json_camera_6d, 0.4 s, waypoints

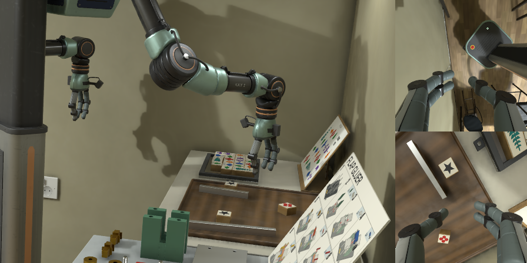R 184 101 1791, -6 96 26, 61 -17 77, 46, tips 0 -32 145, 12 31 146, -12 31 147. L -413 -57 2157, -9 97 21, -25 19 -95, 25, tips 0 22 145, 12 -21 146, -12 -21 146. Base. Camera 560, 9 -97 -21
{"right": {"position": [0.184, 0.101, 1.791], "rotation": [-0.792, -0.202, 0.576, 0.608, -0.174, 0.775], "gripper": 0.046, "thumb": [0.000, -0.032, 0.145], "index": [0.012, 0.031, 0.146], "middle": [-0.012, 0.031, 0.147]}, "left": {"position": [-0.413, -0.057, 2.157], "rotation": [0.964, 0.140, -0.226, -0.250, 0.186, -0.950], "gripper": 0.025, "thumb": [0.000, 0.022, 0.145], "index": [0.012, -0.021, 0.146], "middle": [-0.012, -0.021, 0.146]}, "base": [0.000, 0.000, 0.000]}

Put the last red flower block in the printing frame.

{"right": {"position": [0.246, 0.151, 1.675], "rotation": [-0.590, -0.219, 0.777, 0.803, -0.055, 0.594], "gripper": 0.047, "thumb": [0.000, -0.032, 0.145], "index": [0.012, 0.032, 0.146], "middle": [-0.012, 0.031, 0.147]}, "left": {"position": [-0.413, -0.057, 2.157], "rotation": [0.964, 0.141, -0.226, -0.250, 0.187, -0.950], "gripper": 0.026, "thumb": [0.000, 0.023, 0.145], "index": [0.012, -0.021, 0.146], "middle": [-0.012, -0.021, 0.146]}, "base": [0.000, 0.000, 0.000]}
